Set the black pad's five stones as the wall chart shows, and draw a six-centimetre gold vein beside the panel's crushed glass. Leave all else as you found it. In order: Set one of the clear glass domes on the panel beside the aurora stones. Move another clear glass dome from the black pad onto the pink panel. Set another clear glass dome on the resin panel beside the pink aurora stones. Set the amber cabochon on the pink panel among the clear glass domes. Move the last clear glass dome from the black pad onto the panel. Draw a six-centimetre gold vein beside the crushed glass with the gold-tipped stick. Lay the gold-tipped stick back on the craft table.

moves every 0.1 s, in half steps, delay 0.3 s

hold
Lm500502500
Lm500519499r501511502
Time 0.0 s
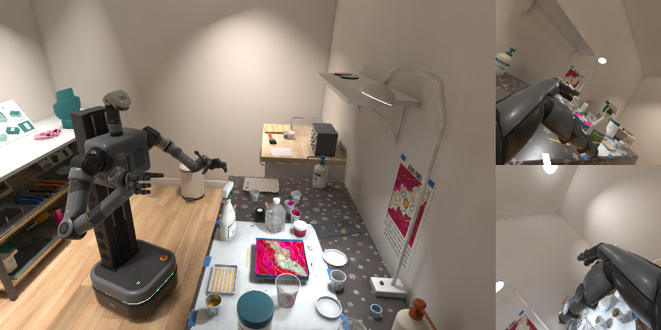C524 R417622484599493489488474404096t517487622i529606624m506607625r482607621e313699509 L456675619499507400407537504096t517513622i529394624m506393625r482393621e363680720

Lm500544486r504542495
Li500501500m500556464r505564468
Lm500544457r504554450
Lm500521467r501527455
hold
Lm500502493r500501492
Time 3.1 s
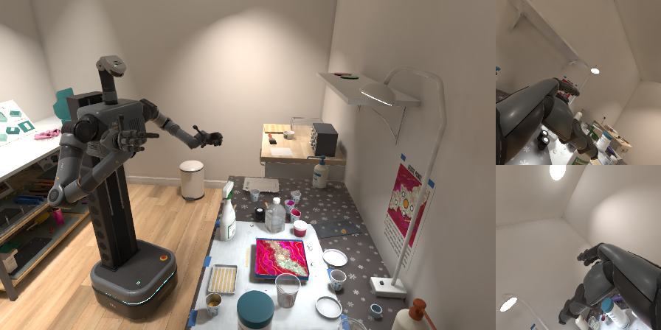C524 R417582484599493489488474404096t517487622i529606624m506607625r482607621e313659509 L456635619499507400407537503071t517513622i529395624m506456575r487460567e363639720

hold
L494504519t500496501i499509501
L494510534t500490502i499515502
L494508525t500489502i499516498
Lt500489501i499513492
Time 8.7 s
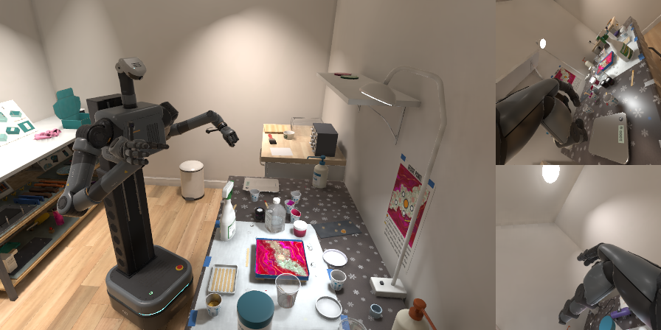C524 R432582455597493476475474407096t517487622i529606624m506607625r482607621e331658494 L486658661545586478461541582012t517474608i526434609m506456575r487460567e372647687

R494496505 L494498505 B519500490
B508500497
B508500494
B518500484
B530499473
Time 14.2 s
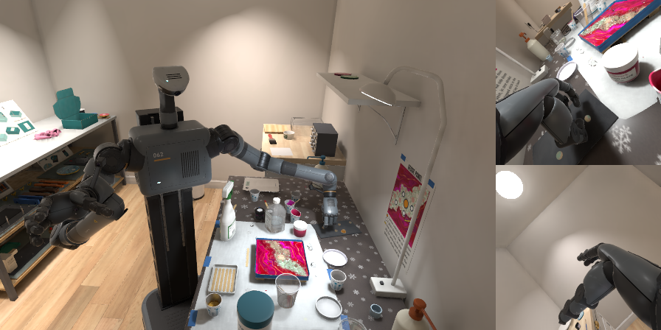C524 R418582366572493431432474432096t517487622i529606623m506607625r482607621e351658450 L601711541500600502502498600012t517474608i526434609m506456575r487460567e520645580

L498510499
L498510499
L500510500
L502508501
L500508500
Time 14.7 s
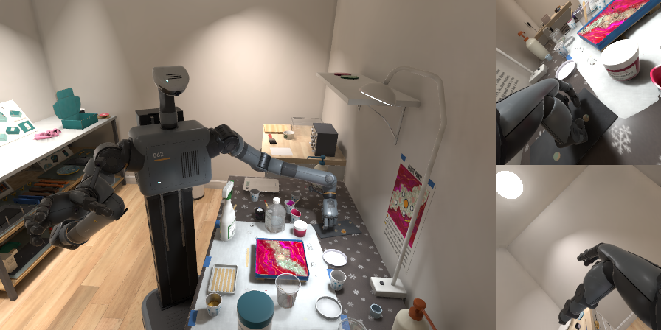C524 R418582366572493431432474432096t517487622i529606623m506607625r482607621e351658450 L601713541500600502502498600012t517474608i526434609m506456575r487460567e520646580

L500508500
L500508500
L500506500
L500506500
L500506500
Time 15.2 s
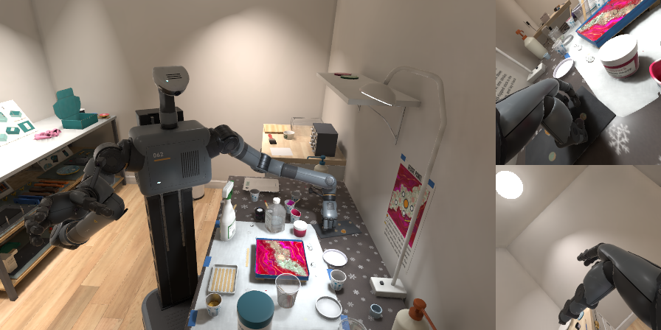C524 R418582366572493431432474432096t517487622i529606623m506607625r482607621e351658450 L601716541500600502502498600012t517474608i526434609m506456575r487460567e520646578

L500506500
L500504500
L500504500
L500508500
L500500500
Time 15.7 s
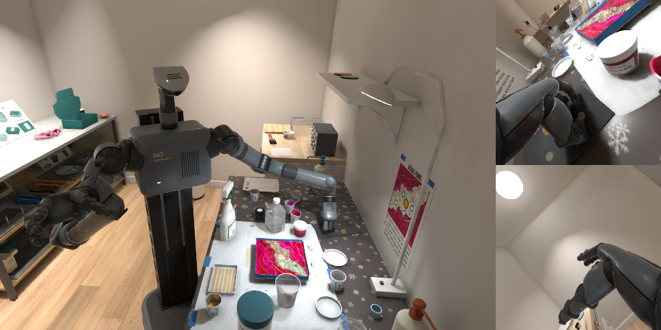C524 R418582366572493431432474432096t517487622i529606623m506607625r482607621e351658450 L601717541500600502502498600012t517474608i526434609m506456575r487460567e520647578

hold
hold
hold
hold
hold
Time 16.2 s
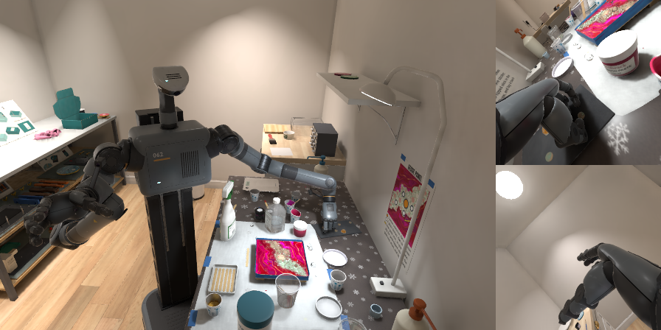C524 R418582366572493431432474432096t517487622i529606623m506607625r482607621e351658450 L601718541500600502502498600012t517474608i526434609m506456575r487460567e520647577

L497500503
L496500507502498501500t500497500i500502501
Lt500495499i500505500
Lt500495500
Li500505500
Li500505500
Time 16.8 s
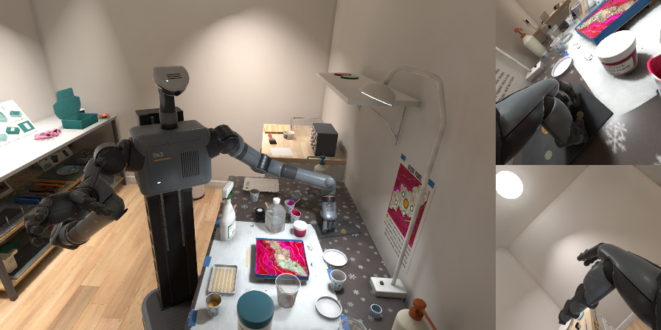C524 R418582366572493431432474432096t517487622i529606623m506607625r482607621e351658450 L600717542500600502501498600011t517473608i526435609m506456575r487460567e520647578

Lt500499500i500505500
Lt500499500i500505500
Lt500497500i500505500
Lt500500499i500501500
Lt500498499i500501499m500500498r500500498
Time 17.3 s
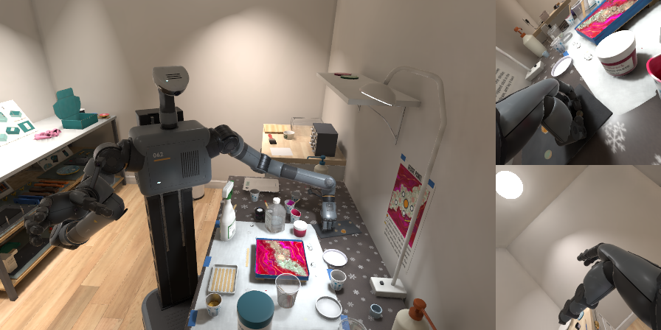C524 R418582366572493431432474432096t517487622i529606623m506607625r482607621e351658450 L600717542500600503501497600002t517468608i525442609m506456575r487460567e520647578

Lm500500497r500500497
Lt501497499i500503499
Lm500500497r500500497
L500494500m500500497
L500488500t500497499m500500497r500499498
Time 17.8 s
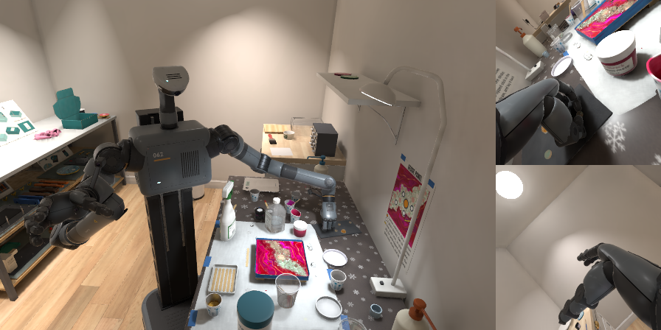C524 R418582366572493431432474432096t517487622i529606623m506607625r482607621e351658450 L600718542500600503501497600001t517468608i525444609m506456573r487460565e520647578

L500484500
L500482500
L500486500
hold
hold
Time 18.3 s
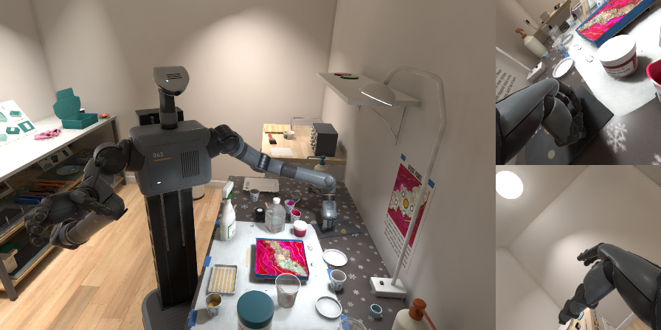C524 R418582366572493431432474432096t517487622i529606623m506607625r482607621e351658450 L600715542500600503501497600001t517467608i525444609m506456569r487459562e519646579

hold
L495484494499502496500
L489470486500506492500
L480468475501514484500
L471474464501518475500
L465480458502522473500
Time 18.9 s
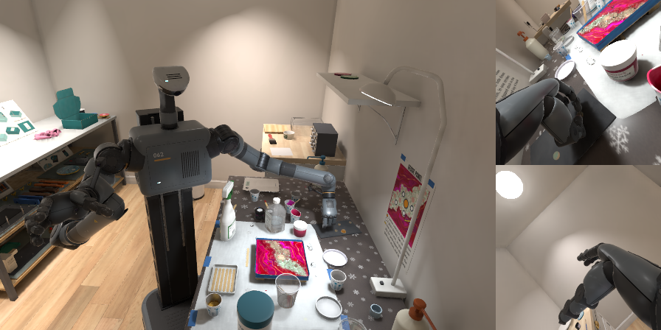C524 R418582366572493431432474432096t517487622i529606623m506607625r482607621e351658450 L600711541502600503502497600001t517467608i525444609m506456569r487459562e518646581

L464486454502524473500
L464488454499524475500
L462490453499526477500
L460490453500528479500
L457490449499530481500
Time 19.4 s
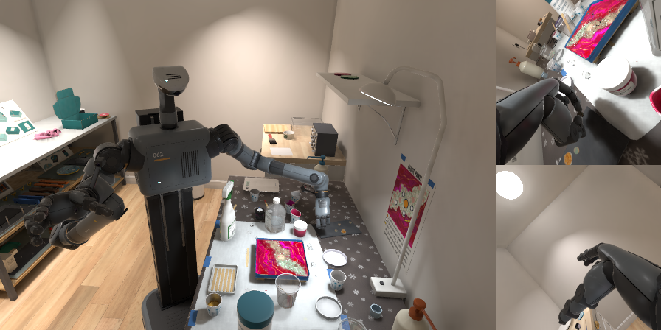C524 R418582366572493431432474432096t517487622i529606623m506607625r482607621e351658450 L592705530526597502520493598000t517467608i525444609m506456569r487459562e509647588

L453490448500532485500
L449488447501534490500
L446488444501534496500
L442488443504534501500
L439488444506532508500
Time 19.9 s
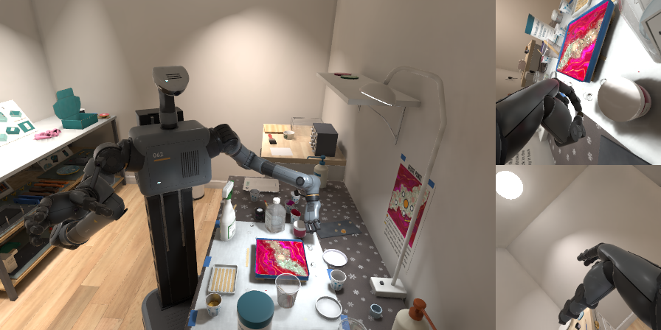C524 R418582366572493431432474432096t517487622i529606623m506607625r482607621e351658450 L581702516542590492545487589001t517467608i525444609m506456569r487459562e502647591

L439490446508530515500
L440492449508526521500
L442492451512522524500
L446494457515520527500
L447498459517516528500
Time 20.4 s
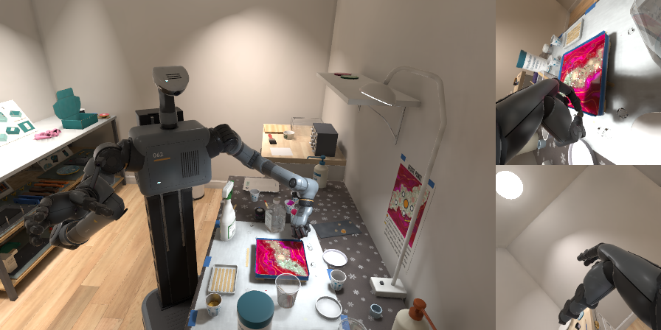C524 R418582366572493431432474432096t517487622i529606623m506607625r482607621e351658450 L564699501533593485570487570001t517467608i525444609m506456569r487459562e508646589

L449504460519512527500
L455512463520508525500
L466522473512504516500
L476528482506502508500
L486518492
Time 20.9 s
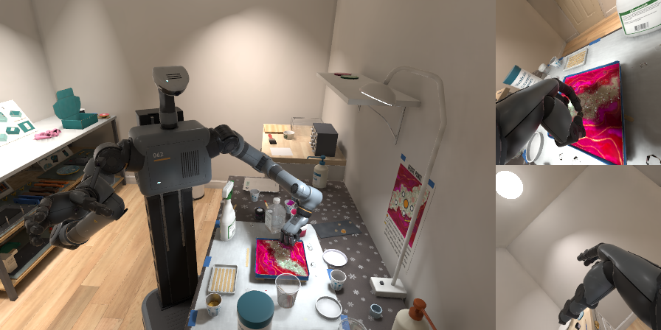C524 R418582366572493431432474432096t517487622i529606623m506607625r482607621e351658450 L549699490508600497582495557001t517467608i525444609m506456569r487459562e520646579

hold
hold
hold
L500502500
L502504501
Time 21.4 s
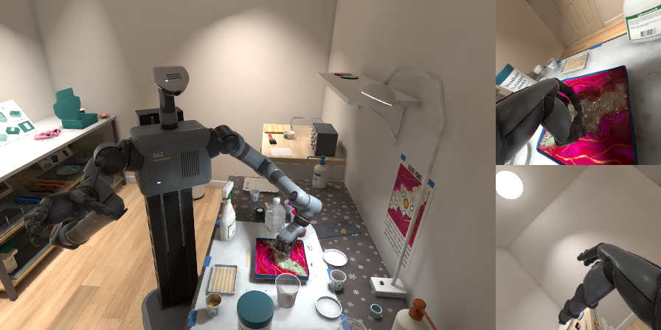C524 R418582366572493431432474432096t517487622i529606623m506607625r482607621e351658450 L544703486502600502583497556001t517467608i525444609m506456569r487459562e523648573

L501508502
L501510502
L501510502
L502508501
L502508501
L499510502
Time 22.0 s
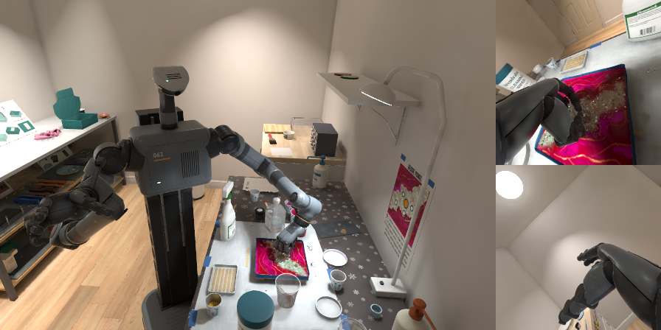C524 R418582366572493431432474432096t517487622i529606623m506607625r482607621e351658450 L544705487502600502583498556001t517467608i525444609m506456569r487459562e523648573

L499510502
L500508500
L500506500
L500506500
L500506500
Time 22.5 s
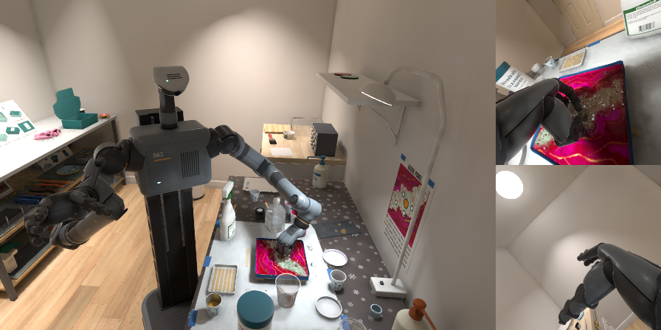C524 R418582366572493431432474432096t517487622i529606623m506607625r482607621e351658450 L544708487502600502583498556001t517467608i525444609m506456569r487459562e522649573

L500500500
hold
hold
hold
hold
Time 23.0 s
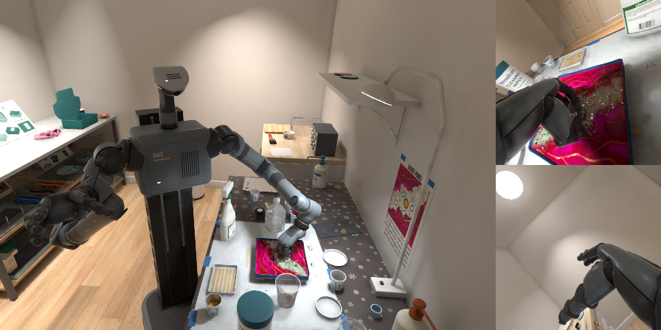C524 R418582366572493431432474432096t517487622i529606623m506607625r482607621e351658450 L544709487502600502583498556000t517467608i525445609m506456569r487459562e522649573

hold
L501498502
L501496504
hold
L499502502t501498500
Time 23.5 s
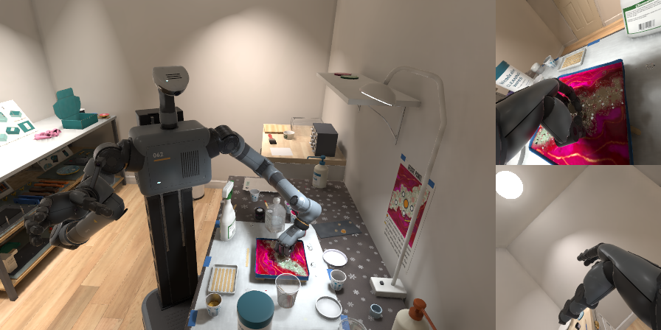C524 R418582366572493431432474432096t517487622i529606623m506607625r482607621e351658450 L544709487502600502583498556000t517467608i525444609m506456569r487459562e522649573

Lt500499500i500501500
Lt500501500i500499500
Lt500502500i500498500
Lt500503500i500497500
Lt500503500i500494500m500500502r500501502
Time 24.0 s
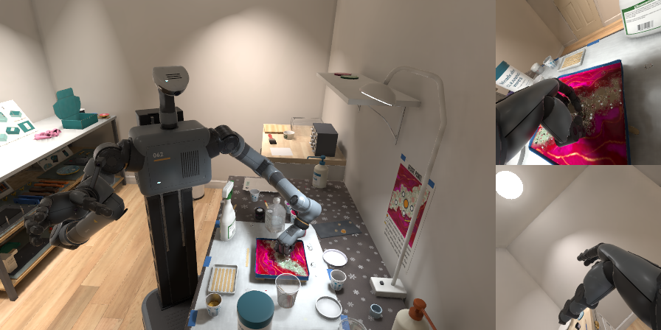C524 R418582366572493431432474432096t517487622i529606623m506607625r482607621e351658450 L545708488502600502583498556001t517467608i525445609m506456569r487459562e522649573

Lt500501500m500500504r500501503
Lm500500504r500501504
Lm500500503
Lm500500502r500500502
L500498500
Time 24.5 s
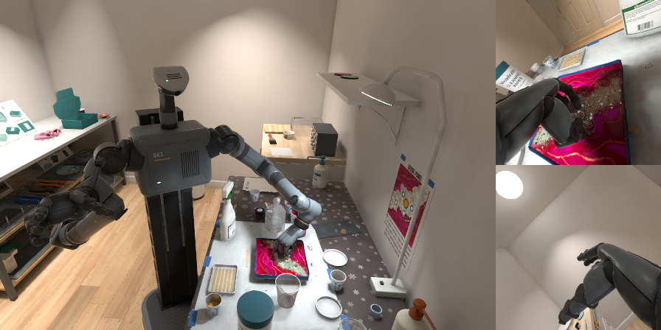C524 R418582366572493431432474432096t517487622i529606623m506607625r482607621e351658450 L545708488502600502583498556006t517470608i525439609m506456572r487460564e522649573

L500492500
L500486500
L500480500
L500480500
L500488500
L499496502
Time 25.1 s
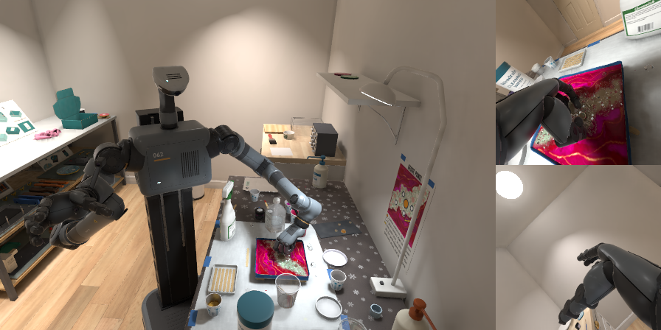C524 R418582366572493431432474432096t517487622i529606623m506607625r482607621e351658450 L545707488502600502583498556006t517470608i525438609m506456574r487460566e522648573

hold
L500500500
L502496501498500499500t500502500i500497500
L511484503495498496500t500504500i500496500
L522472509492496491500
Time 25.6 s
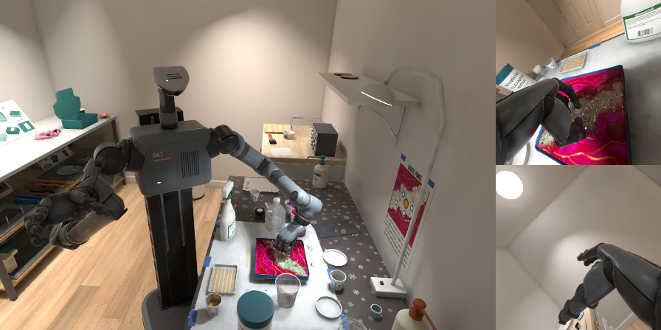C524 R418582366572493431432474432096t517487622i529606623m506607625r482607621e351658450 L545704488502600502583497556006t517470608i525438609m506456574r487460566e523647574

L537476517486492483500
L549488523480488475500
L555496527479486473500
L558502528481482473500
L560506529482478476500
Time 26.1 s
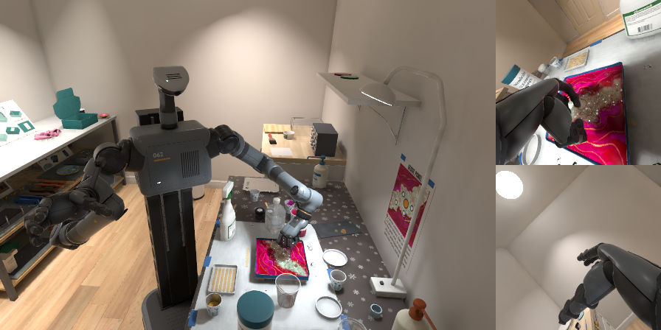C524 R418582366572493431432474432096t517487622i529606623m506607625r482607621e351658450 L550700489509599495581495559012t517473608i526434609m506456574r487460566e521646578

L562508531484476476500
L562508535485474479500
L566508538486470483500
L570508540487468488500
L570510544489466495500
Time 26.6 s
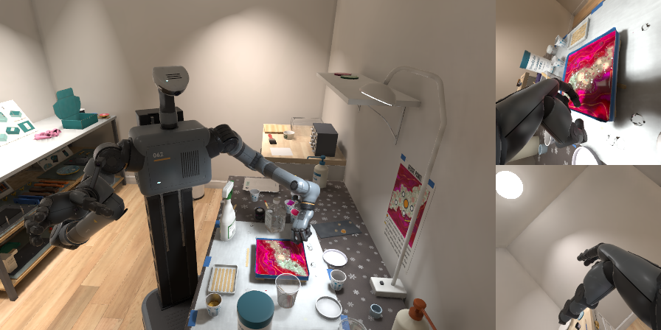C524 R418582366572493431432474432096t517487622i529606623m506607625r482607621e351658450 L567700497534592482567490574012t517474608i526434609m506456574r487460566e510647587

L565510547493464502500
L563510546496464507500
L560508545498466512500
L555506546499468516500
L551506545500470521500
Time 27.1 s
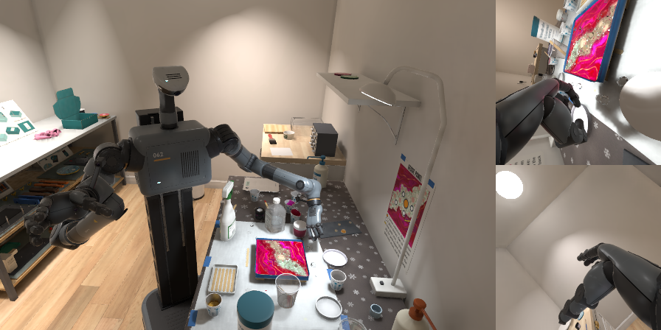C524 R418582366572493431432474432096t517487622i529606623m506607625r482607621e351658450 L586702509546588485540494592012t517474608i526434609m506456574r487460566e504650587

L550506542499472523500
L548506542501474525500
L547506539500474527500
L547506539502476528500
L544510540502478528500
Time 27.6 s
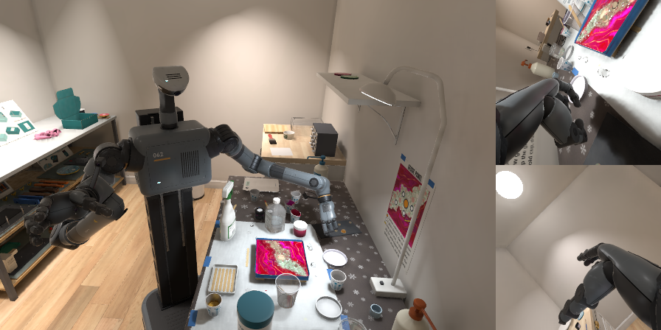C524 R418582366572493431432474432096t517487622i529606623m506607625r482607621e351658450 L600705521533594496512500599012t517474608i526434609m506456574r487460566e511649584

L543516538502480528500
L538520534501484523500
L526524525500490513500
L514528515501496504500
L504518507
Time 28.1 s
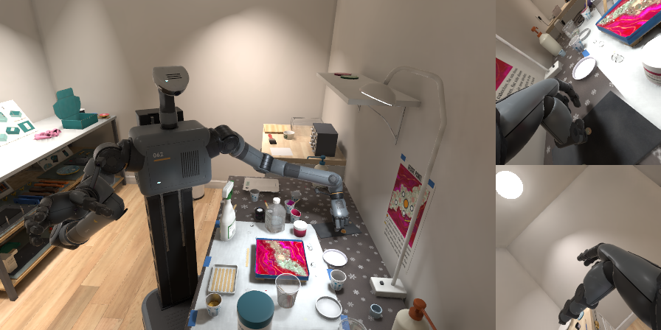C524 R418582366572493431432474432096t517487622i529606623m506607625r482607621e351658450 L612708532506600501490499599012t517474608i526434609m506456574r487460566e525645574

hold
hold
hold
L500502500
L500504500
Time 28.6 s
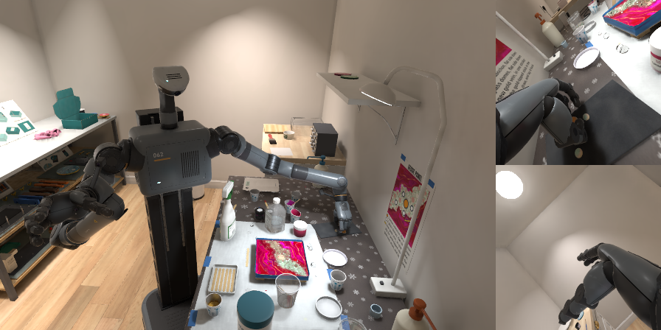C524 R418582366572493431432474432096t517487622i529606623m506607625r482607621e351658450 L615713536499600501485499599012t517474608i526434609m506456574r487460566e530643568

L498506499
L498508501
L498510501
L498510499
L498508499
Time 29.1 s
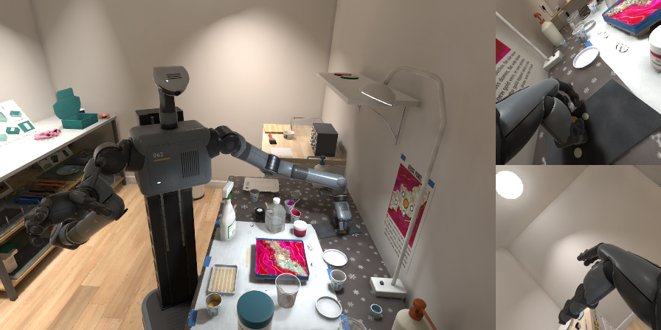C524 R418582366572493431432474432096t517487622i529606623m506607625r482607621e351658450 L615714536500600501485499599012t517474608i526434609m506456574r487460566e530644568

L500508500
L500508500
L500508500
L500506500
L500506500
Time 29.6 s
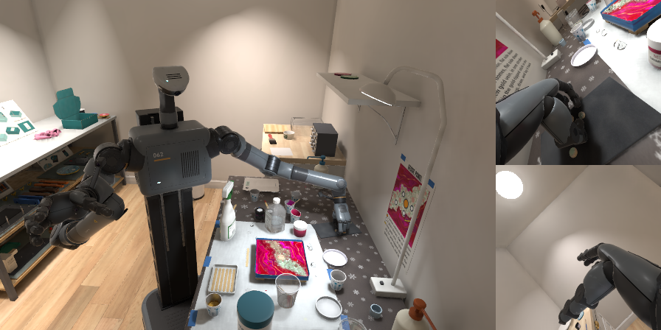C524 R418582366572493431432474432096t517487622i529606623m506607625r482607621e351658450 L615716536500600501485499599012t517474608i526434609m506456574r487460566e530644567

L500506500
L500500500t501500500i500499500
hold
hold
hold
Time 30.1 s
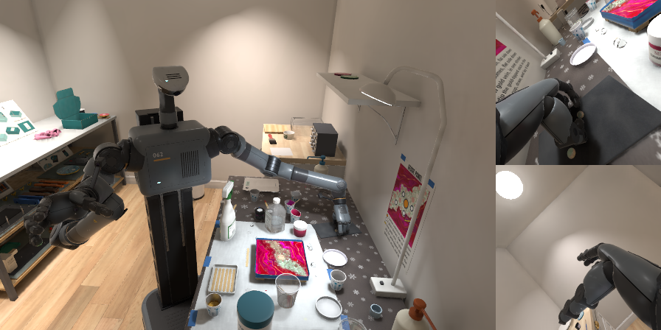C524 R418582366572493431432474432096t517487622i529606623m506607625r482607621e351658450 L615718536500600501486499599012t517474608i526435609m506456574r487460566e531644566

hold
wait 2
L498500501502500501500t500497500i500502501
Lt500495500i500504501
Li500505500
Li500505500
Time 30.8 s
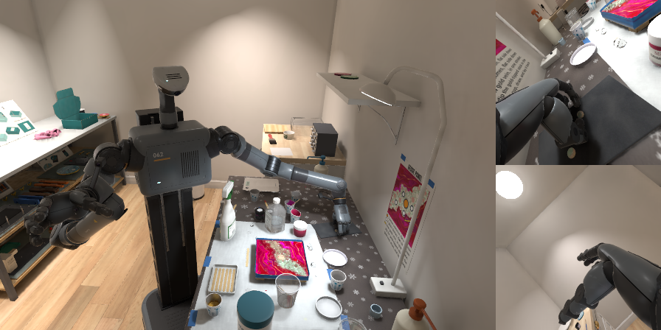C524 R418582366572493431432474432096t517487622i529606623m506607625r482607621e351658450 L615718536500600501485499599012t518474608i526434609m506456574r487460566e531644566

Li500505500
Lt500499500i500505500
Lt500498500i500505500
L500500500t500497500i500505500
Lt500496500i500505500
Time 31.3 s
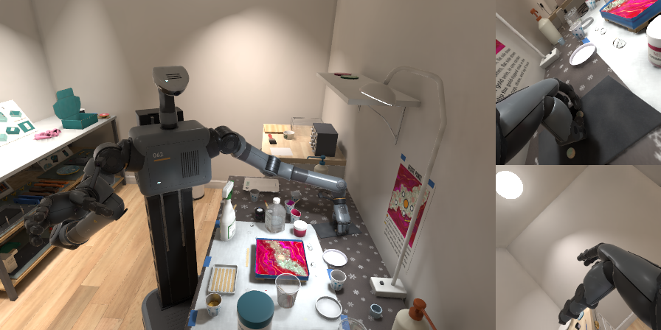C524 R418582366572493431432474432096t517487622i529606623m506607625r482607621e351658450 L615717536499600502485498599005t518469608i525440609m506456574r487460566e530644566

Lt500499499i500501499
Lt500499498i500501498m500500498r500500498
Lm500500497r500500497
Lt501496499i500503499
L500494500m500500497r500500497
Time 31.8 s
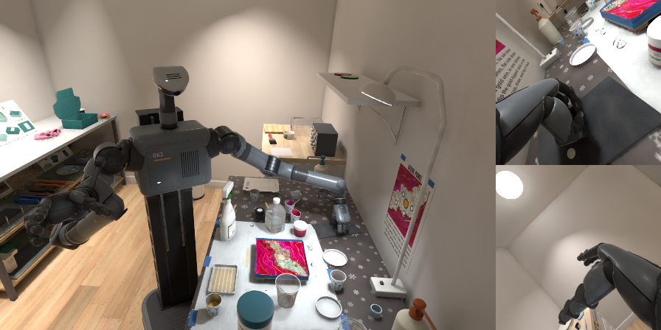C524 R418582366572493431432474432096t517487622i529606623m506607625r482607621e351658450 L615717536499600502485498599001t517467609i525445610m506456574r487460566e530644566

L500486500
L500482500
L500482500
L500488500
hold
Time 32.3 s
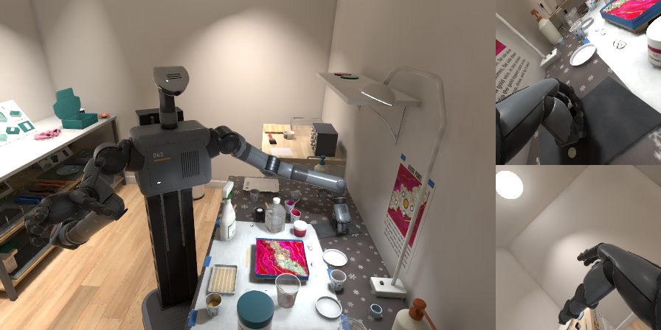C524 R418582366572493431432474432096t517487622i529606623m506607625r482607621e351658450 L615716536499600502485498599000t517467608i525444609m506456570r487460562e530644567

hold
hold
L497488497
L492474491501502498500
L481470486501506490500
L468470480501510484500
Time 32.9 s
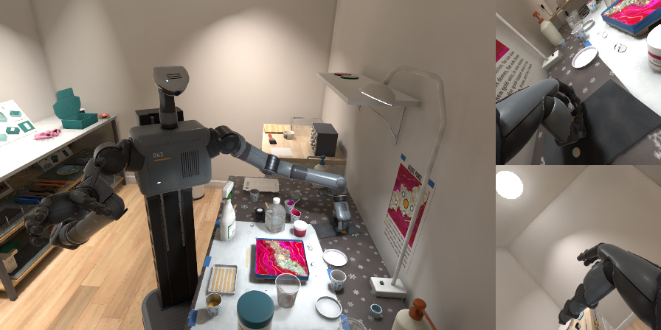C524 R418582366572493431432474432096t517487622i529606623m506607625r482607621e351658450 L615714536499600502485498599000t517467608i525444610m506456570r487460562e530644569

L460472473502514480500
L455474468502518478500
L448476464503520476500
L443476460501522475500
L438476456501526475500
